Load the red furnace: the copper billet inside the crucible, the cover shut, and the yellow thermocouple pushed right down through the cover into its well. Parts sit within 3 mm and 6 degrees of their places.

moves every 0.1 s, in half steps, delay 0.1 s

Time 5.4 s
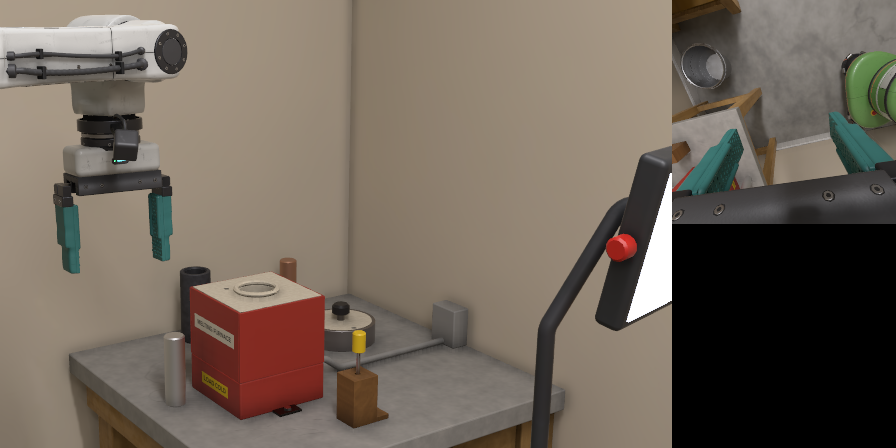C514 R441586545503600493415499448094e394524480

hold
B501500500
B505500500
B510500500
B515500500
B519500500
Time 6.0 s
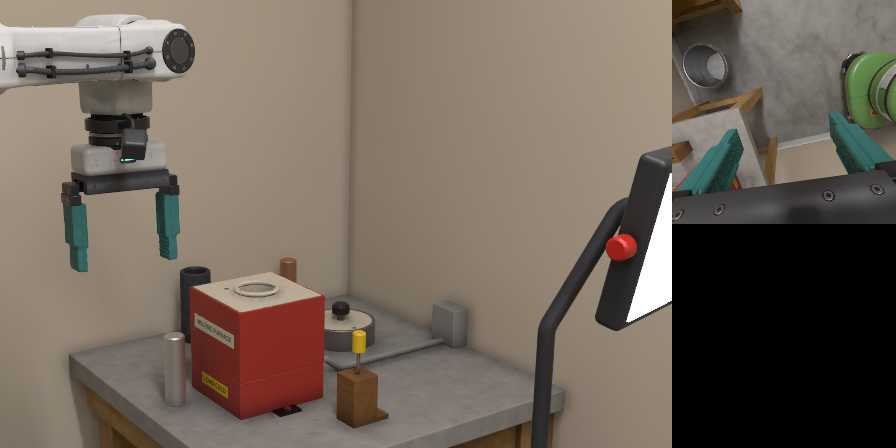C514 R445586548503600493415499448094e398524483

B523500500
B527500499
B531500499
R500500500 B535500500
B538500500
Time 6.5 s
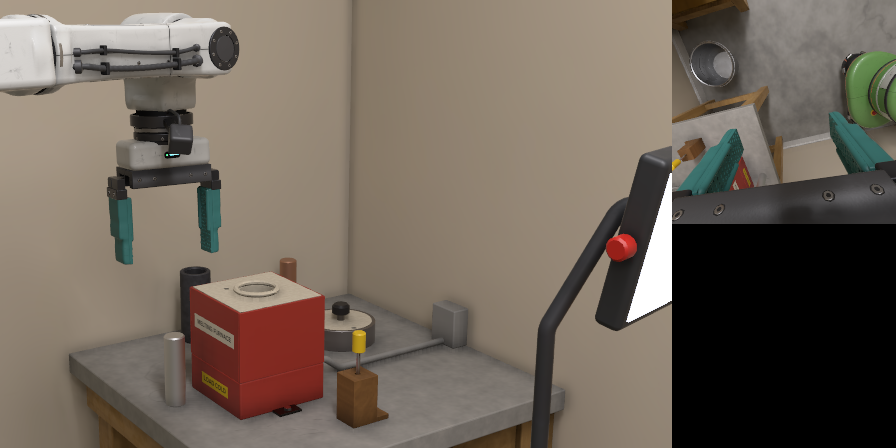C514 R457586556503600493415499448094e410524491

B540500500
B541500500
B542500499
B543500499
B543500500
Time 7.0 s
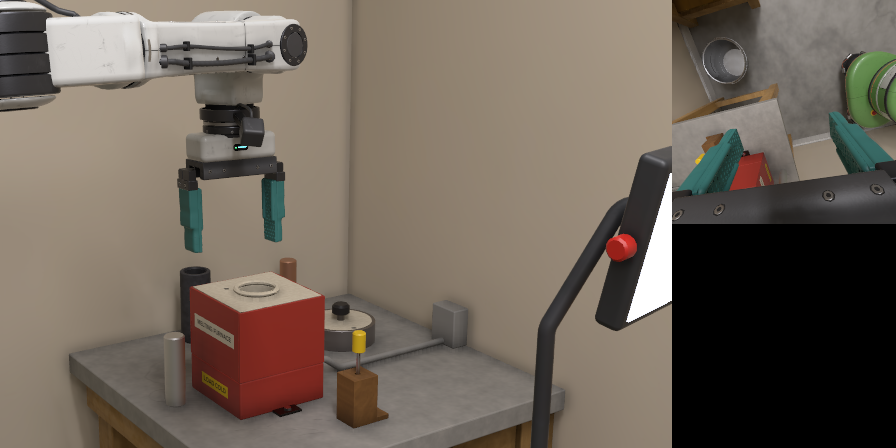C514 R476586569503600493414499448094e429524504

B543500500
B541500500
B539500500
B537500499
B534500499
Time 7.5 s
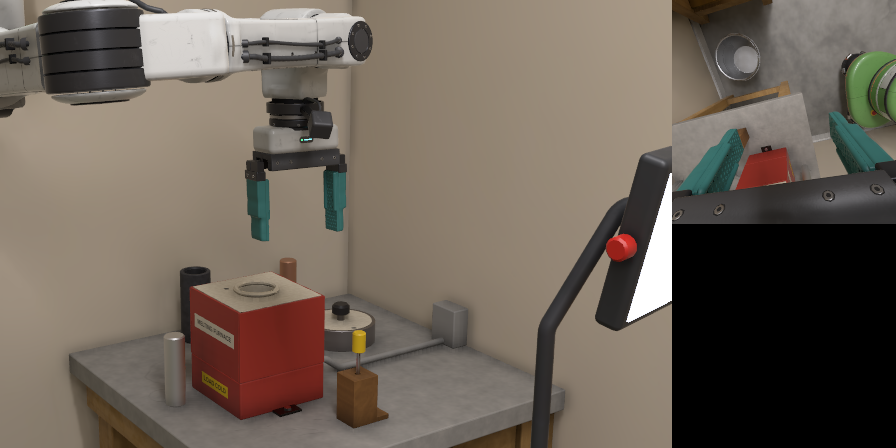C514 R494586581503600493414499448094e447524517

B530500500
B526500500
B523500500
B518500500
B513500500
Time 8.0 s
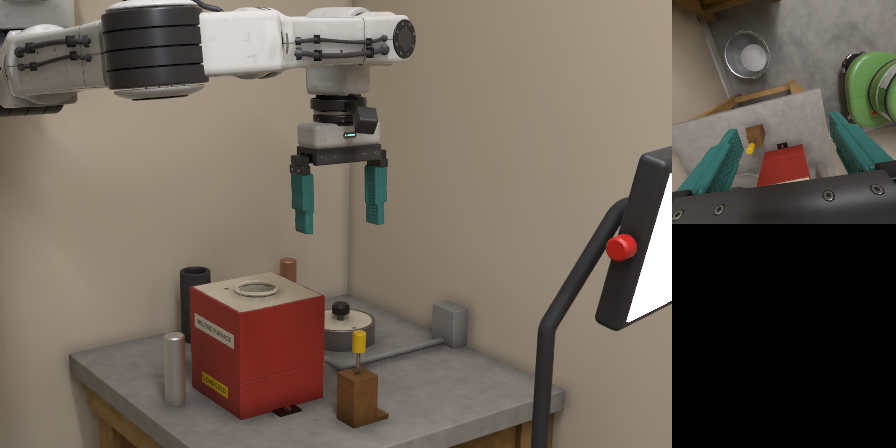C514 R505586588503600493414499448094e457524523

B508500500
hold
hold
hold
hold
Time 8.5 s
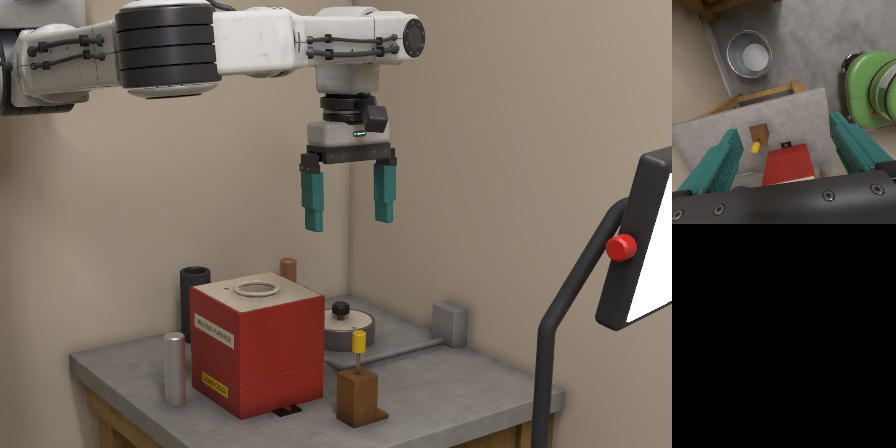C514 R507586590503600493414499448094e460524525

hold
hold
R503506521500498500482
R507512545500496500500
R510520573498488499500
R510524587497478498500
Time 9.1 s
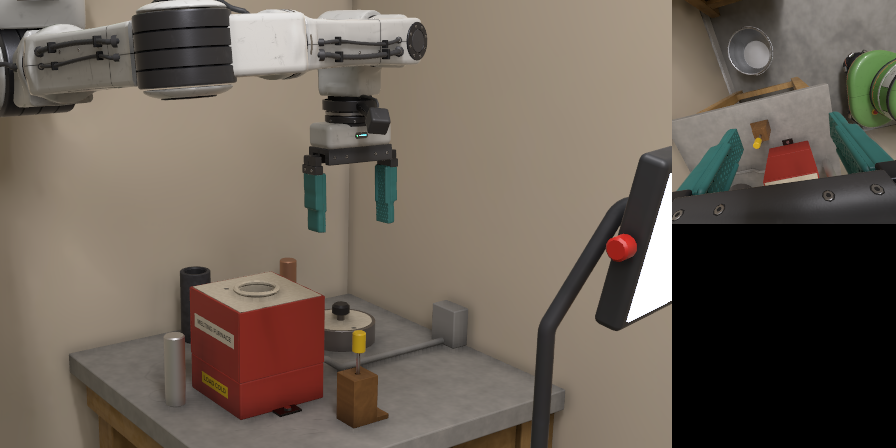C514 R508588598503600492416498445089e466525531

R507526590496470495500
R504522583496464495500
R500518574496462495500
R498518570496462495500
R496518566498462496500
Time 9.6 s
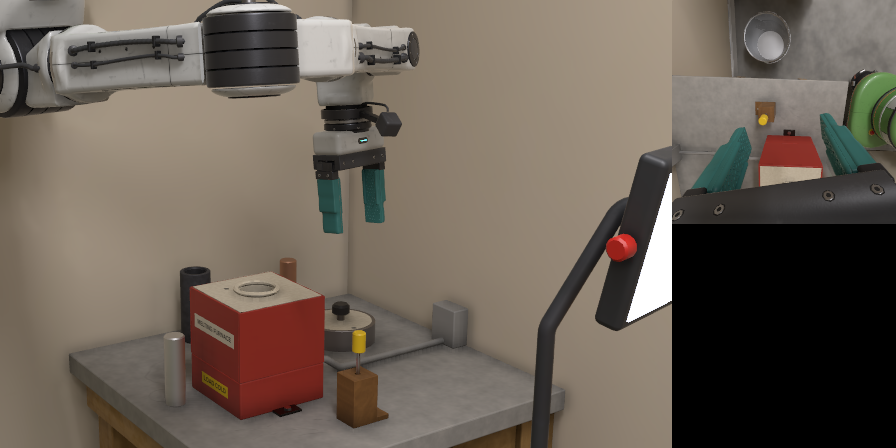C514 R509594619510599490437498422076e481526546

R494518565499460494500
R491518566499462494500
R488516566497462493500
R487516565497462493500
R485516564499462494500
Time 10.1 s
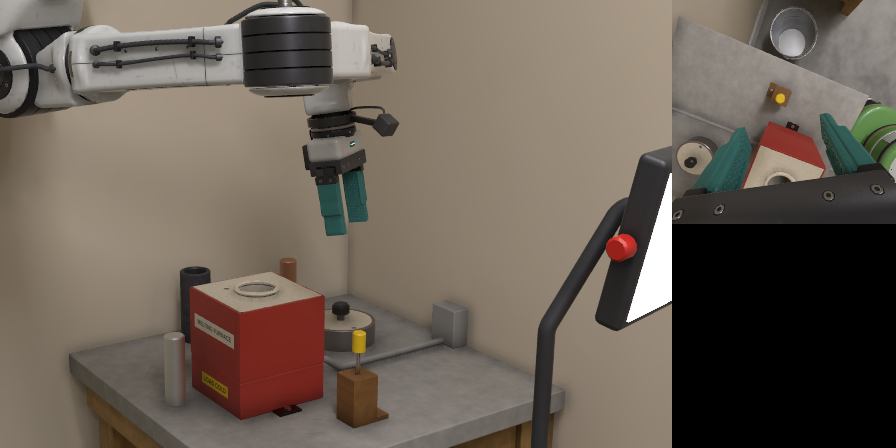C514 R507599637517598493468499405076e489528560

R485518564499462494500
R482518565499462494500
R480518565502462494500
R478516564502462494500
R475516562502462494500
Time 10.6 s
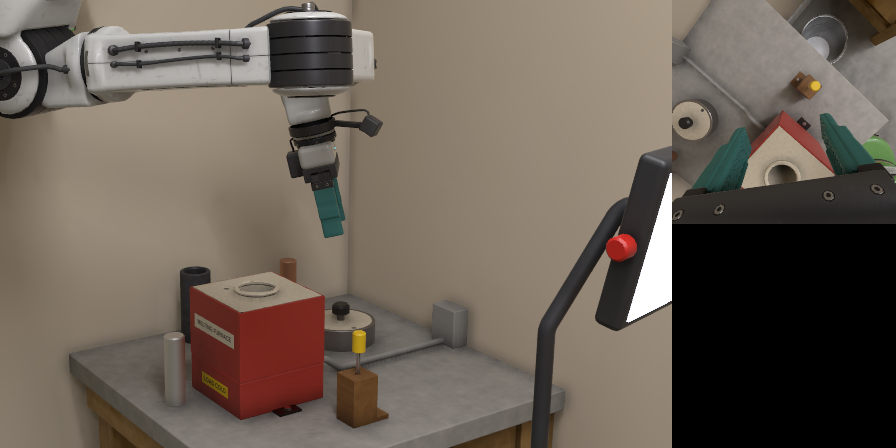C514 R502604654524597499502499400076e495530573

R472518563502462494500
R470518562502462494500
R470518562502460494500
R468518561503460495500
R467518559503462495500
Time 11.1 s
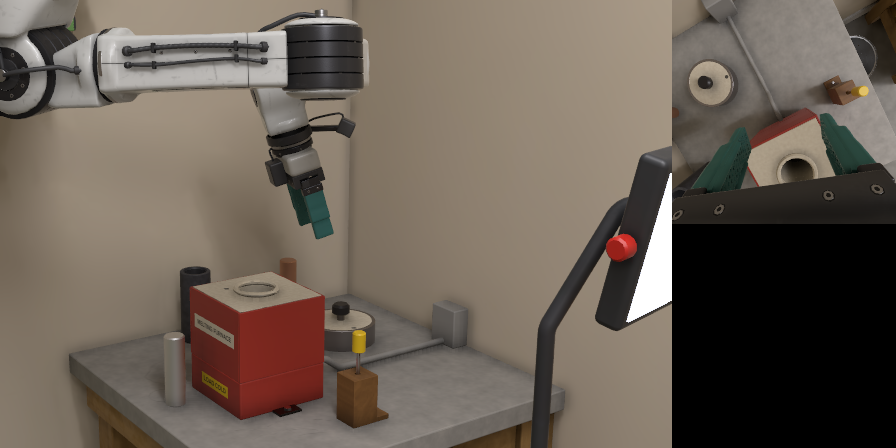C514 R494609670527596510537499407076e498533586

R463518557503462495500
R462518556503462495500
R460518555506462494500
R457516556505462496500
R457516553505462496500
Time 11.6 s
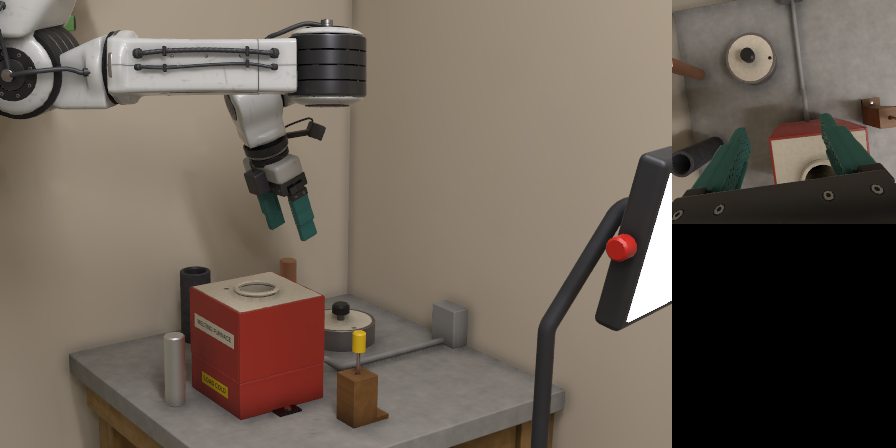C514 R485613683526594521564500423076e499536595

R455518552505462496500
R452520550505462496500
R452518550505462496500
R450518549507462497500
R449520546507462497500
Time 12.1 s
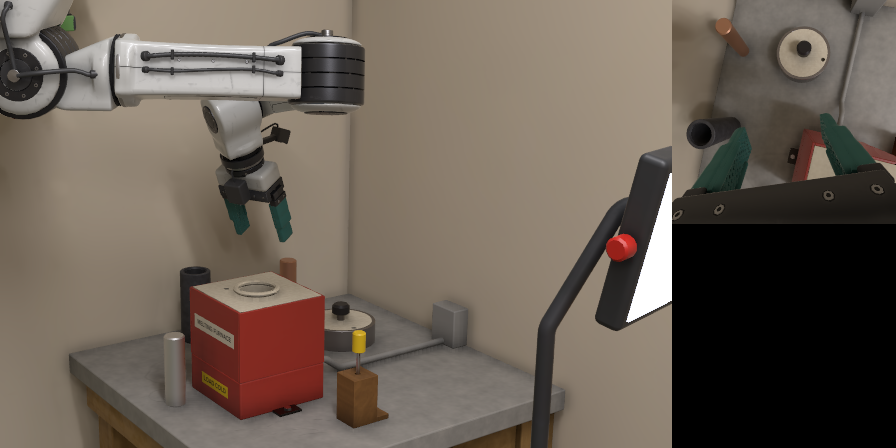C514 R473618697520592533586499449076e499540606

R446520544506462499500
R443520544506462499500
R438524546507462500500
R429528547507462500500
R422532547506468499500
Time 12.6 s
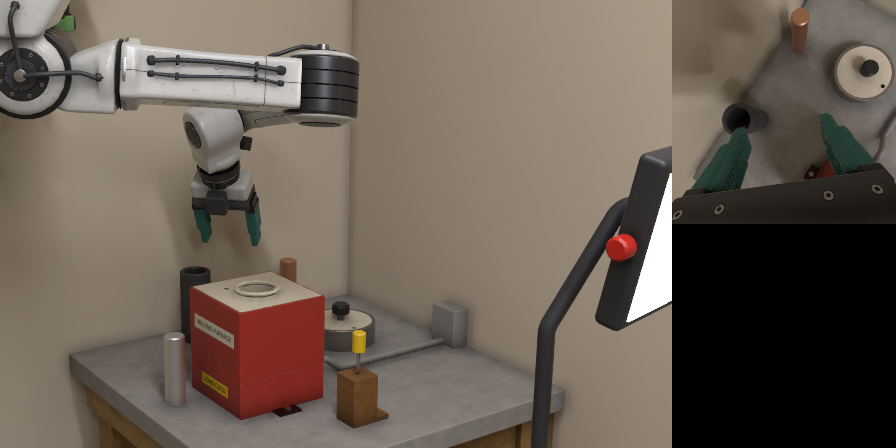C514 R456625710507590544599500485076e497547619

R421536545504478500500
R441536533503488499500
R462530518
R481516507500498500500
hold
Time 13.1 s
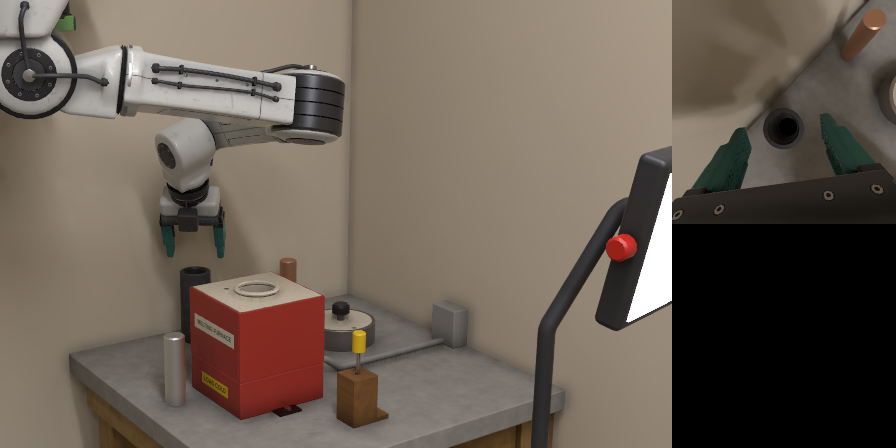C514 R443633718502589546600500496076e492555631

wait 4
R502498501
hold
hold
hold
R498510506
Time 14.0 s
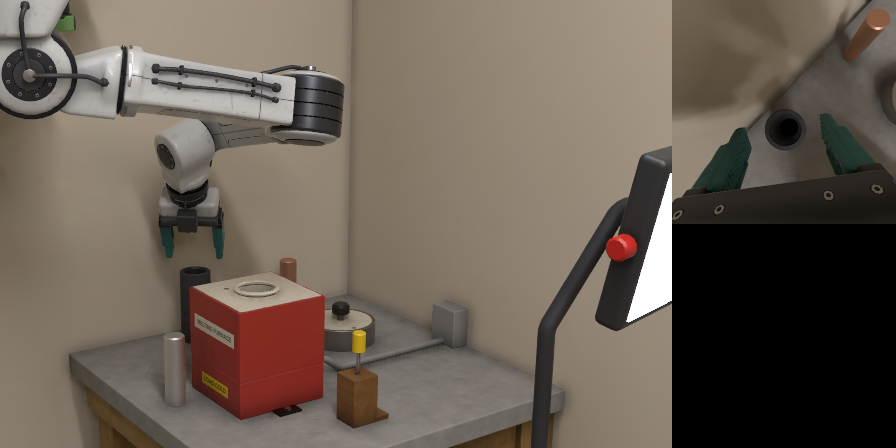C514 R443633718502589546600500496076e492555630

R498522511
R499536509
R500542504
R501538503e494518506
R499528502
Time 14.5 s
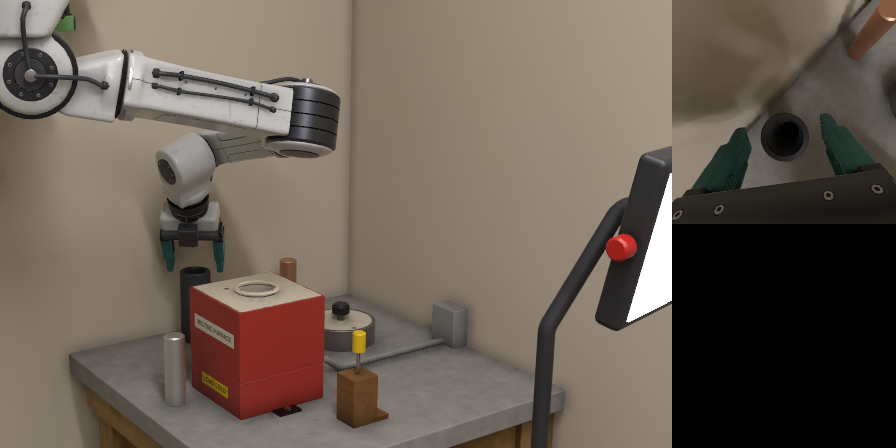C514 R443642720502589546600500497076e491560632

R500514500
hold
hold
hold
R500500500502500501460
R500500500502500501460
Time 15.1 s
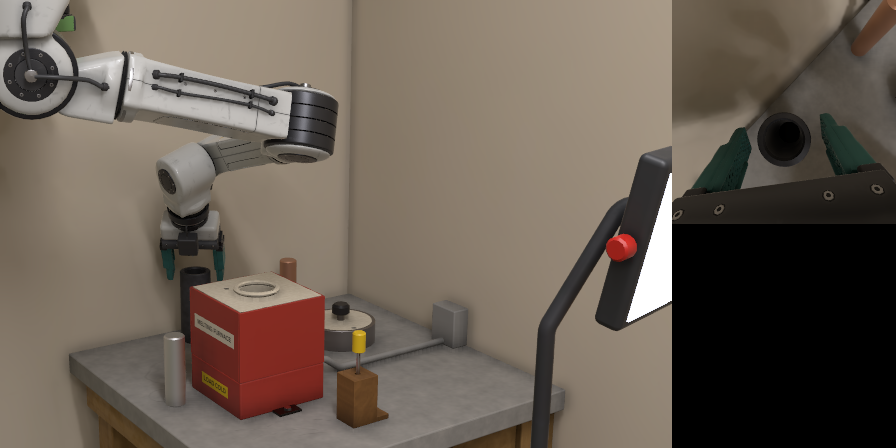C514 R443644720502589546600500496076e490561632

R498500499500500500460
hold
R500498500500500500460
R500498500500500500460
R500498500500500500460
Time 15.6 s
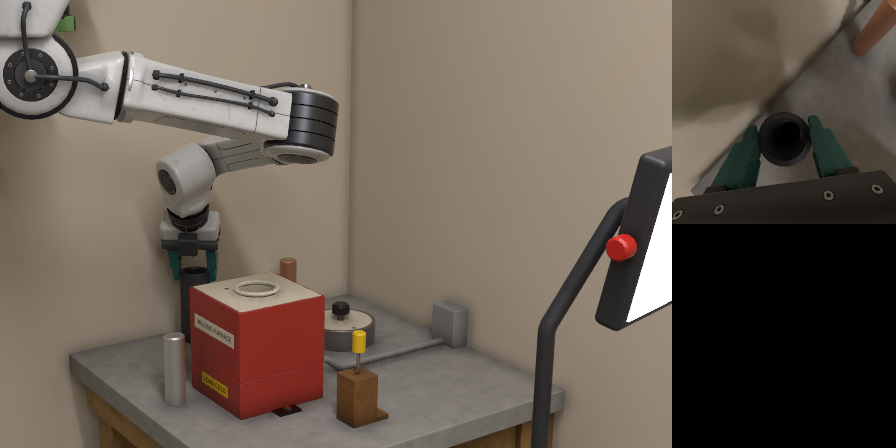C514 R443644720502589546600500496052e490561632

R500498500500500500490
R500486500500500500490
R500466500500502500490
R502442497
R505422489500504500500
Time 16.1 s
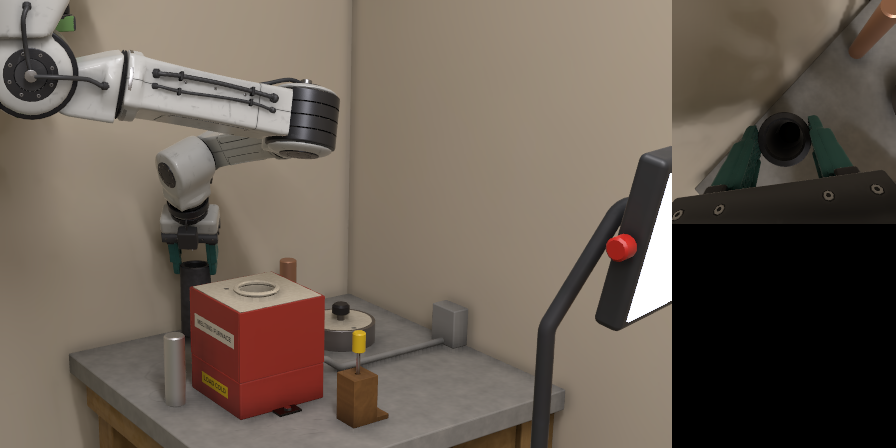C514 R443638719502589546600500496052e491558632

R509416482500508500500
R512418477500510500500
R517422470500510500500e518446469
R519424462500512500500e517444463
R523428453500512500500
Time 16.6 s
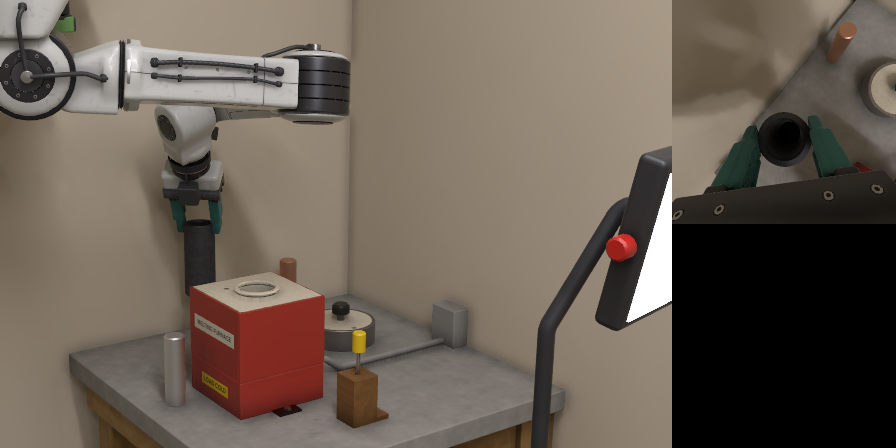C514 R446619714505589546599500488052e495547627

R526430448500512500500
R533434438500514500500
R539434428500514500500
R543438418500516500500
R545444415501516498500
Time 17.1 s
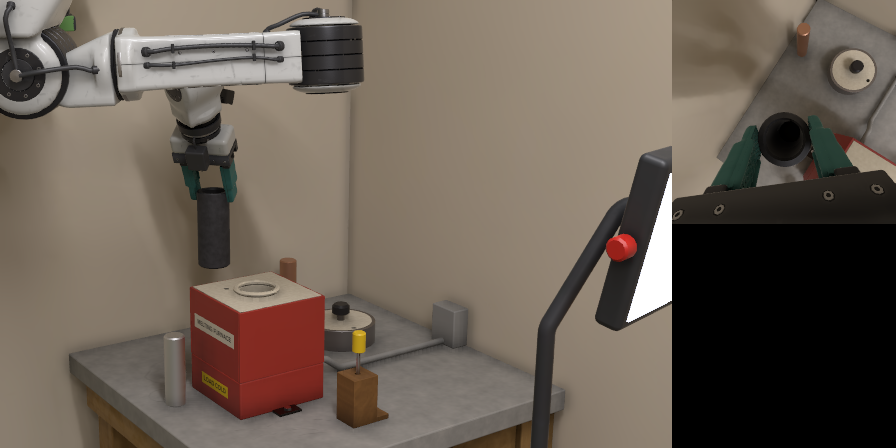C514 R455601697511589544597500476052e498534610

R545452410501514498500
R548460407500514500500e484464376
R549470408500514500500e475472380
R546482413500514500500e470482383
R541494422500510500500e466494397
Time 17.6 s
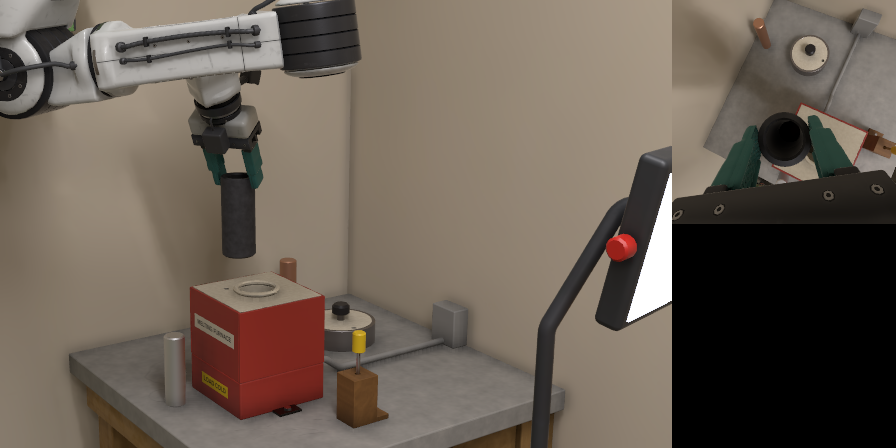C514 R468591672518589543593500462052e494524574

R534508432500506500500e466504409
R524522451500504500500
R514530471
R506526487
R503514495
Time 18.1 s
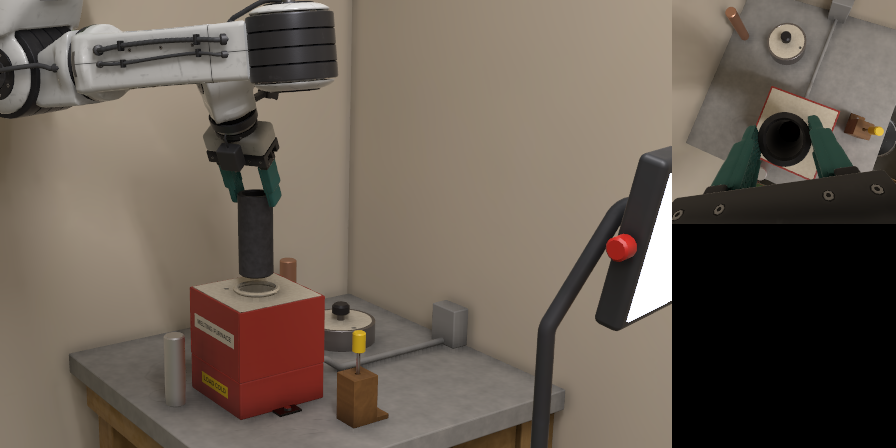C514 R474596661519589542591500459052e489527559

hold
hold
hold
R497508501
R498518499
R498526499499500502500
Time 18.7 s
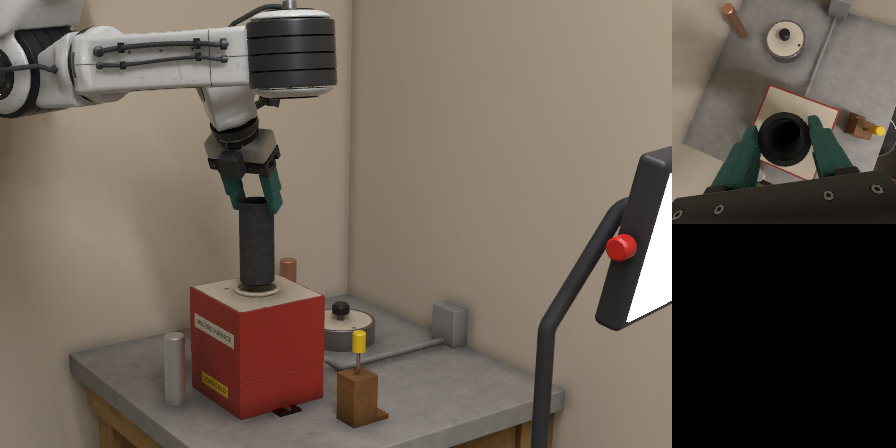C514 R474599661519589542591500459052e489530559

R500530500
R500544500
R500558500
R498568499
R498572499
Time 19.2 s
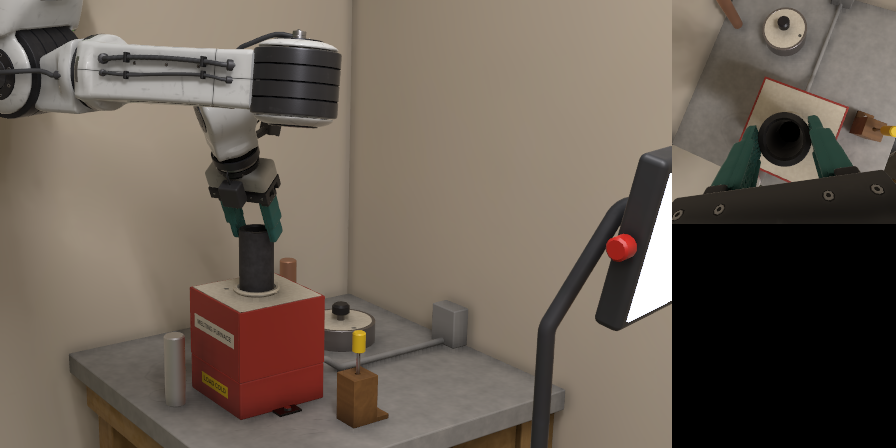C514 R474610661518589542591500459052e490537560

R498566499e500548504
R498556499e500536504
R500540500e500524504
R500526500
R498510499
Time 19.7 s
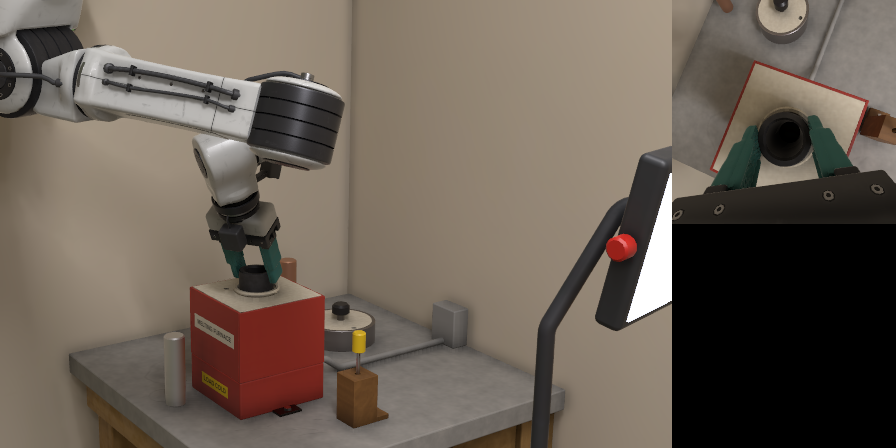C514 R474626661518589542591500459051e490549562

hold
hold
hold
R500500500500500500518
hold
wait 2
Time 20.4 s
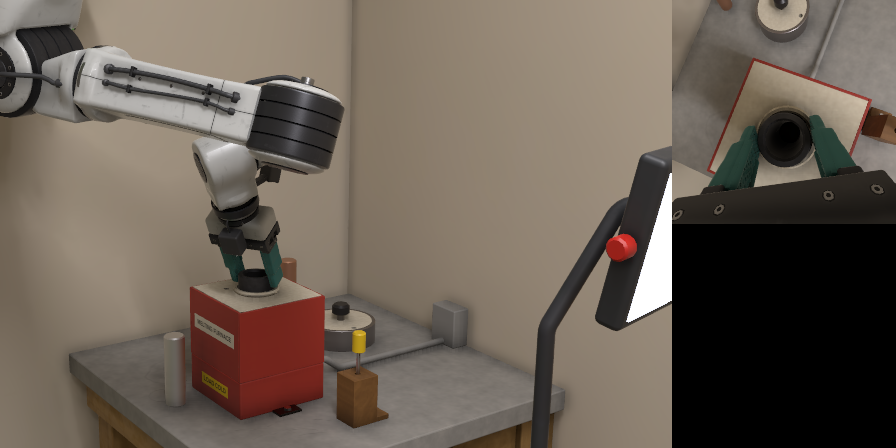C514 R474626660518589542591500459059e490549561

hold
hold
R500488500
R500470500
R500458507
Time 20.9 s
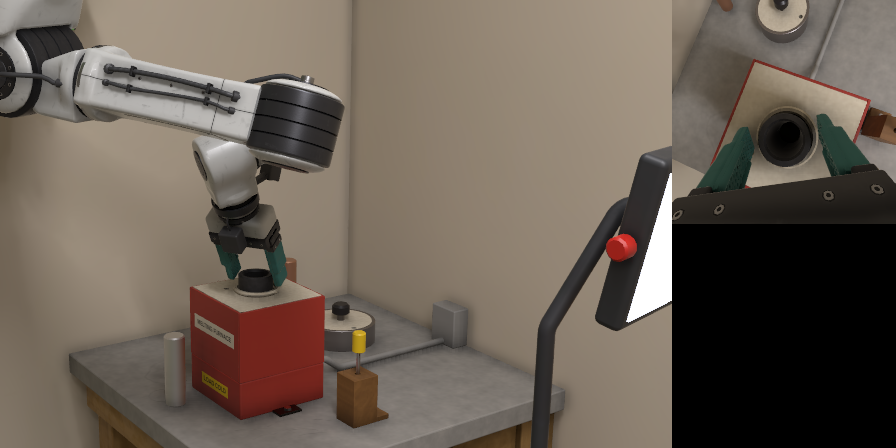C514 R474624661518589542591500459069e490548561

R503458518
R503464535500498500500
R507472552
R507480571501496498500
R509490586501494498500
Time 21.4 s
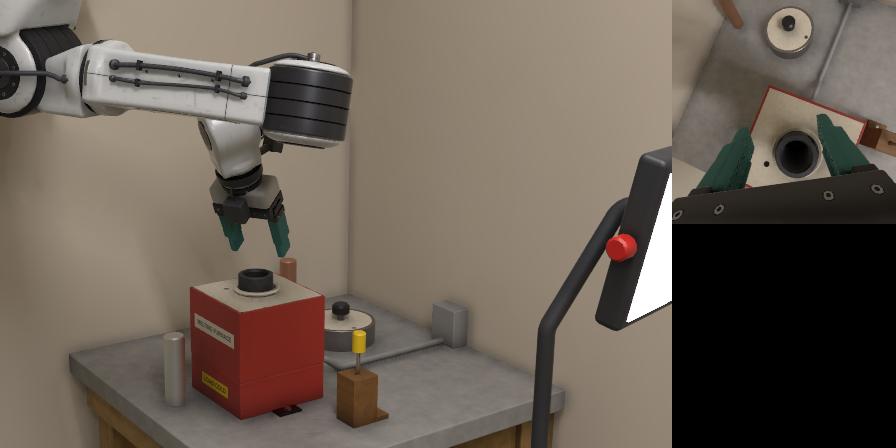C514 R475615671518589542592500461069e494544572

R508498598503492499500
R509506608503490499500e519506600
R510512611503490499500e512510603
R512516612501490498500
R513520610503490499500
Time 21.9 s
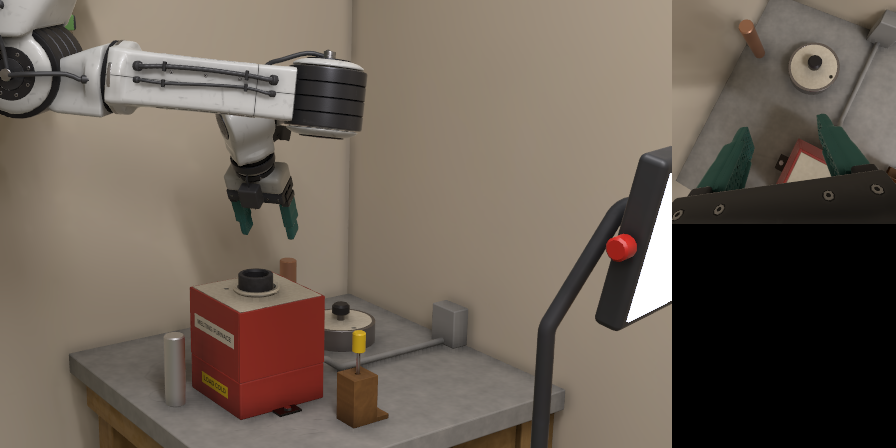C514 R478617699515588544595500469069e499547598

R511524609503490499500
R511528609503492499500
R509530608503492499500
R510534606503490499500
R511538605503490499500
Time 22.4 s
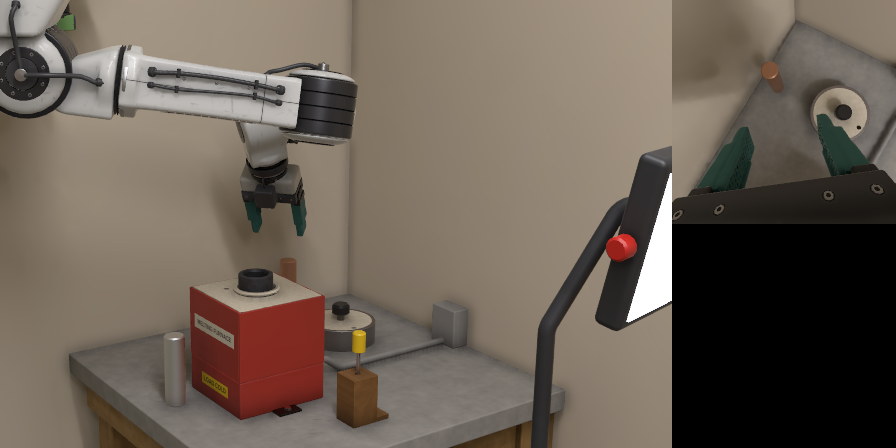C514 R480624725511588546597500476069e496552618

R512542600503492499500
R510544592501494498500
R509544575501496498500
R506538549
R505528525
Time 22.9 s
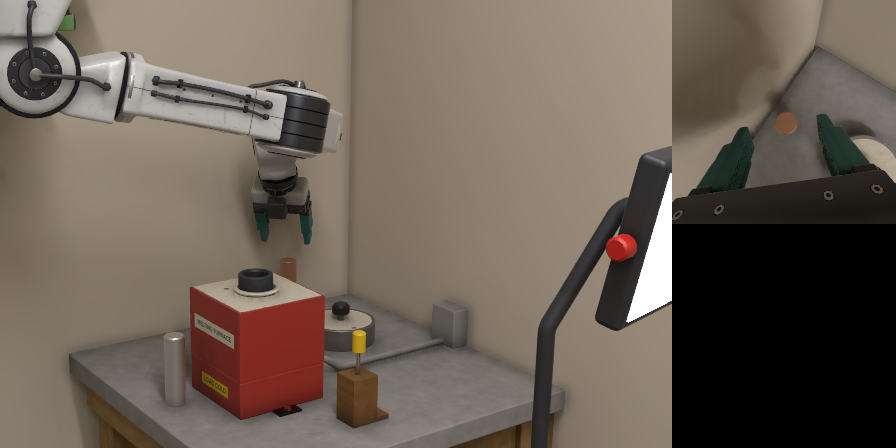C514 R482636749508588547598500482069e486562642

hold
hold
R501500498
hold
hold
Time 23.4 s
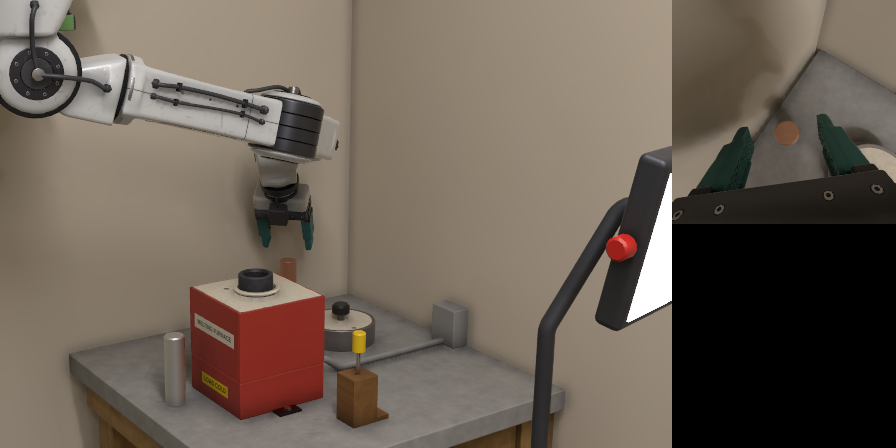C514 R483638750509587548598500482069e485564643

hold
R501514506500500500484
R502528511
R501536510
R500532504
R500520500
